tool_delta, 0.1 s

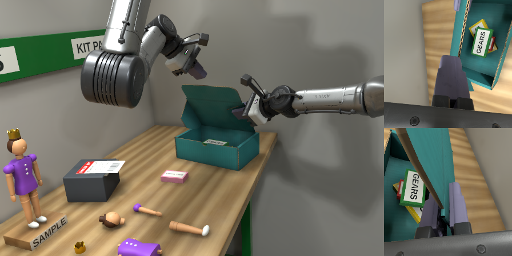R 127 287 998, -66 31 68, 44 -57 69, 8. L 12 161 993, 60 75 28, -47 62 -63, 0. Base. Camera 445, -2 31 95, 100 7 0

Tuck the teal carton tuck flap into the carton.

R499499500500500500498 L517475540493497529500 B500500500
